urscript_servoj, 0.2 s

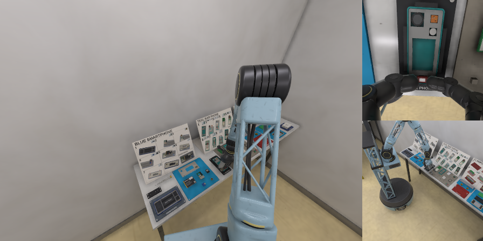R joints 15 29 -12 128 14 24 29, 510 -220 842, 0 0 -100, 37 -93 0, 11, tips 0 -18 158, 30 118 163, 0 16 160, -30 117 164. Torso joints 465. Base. Camera 28 189 1635, 82 -13 -56, -16 -99 0
servoj([0.2667, 0.5054, -0.2168, 2.2314, 0.2525, 0.4259, 0.5023])
rq_move(237)
set_thumb([0.000, -0.018, 0.158])
set_index([0.030, 0.118, 0.163])
set_middle([0.000, 0.016, 0.160])
set_ring([-0.030, 0.117, 0.164])
set_torso([0.465])
set_base([0.000, 0.000, 0.0000])

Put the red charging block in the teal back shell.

servoj([0.2678, 0.5073, -0.2155, 2.2315, 0.2535, 0.4235, 0.5013])
rq_move(240)
set_index([0.030, 0.123, 0.159])
set_middle([0.000, 0.015, 0.159])
set_ring([-0.030, 0.122, 0.159])
set_base([0.000, 0.000, 0.0001])
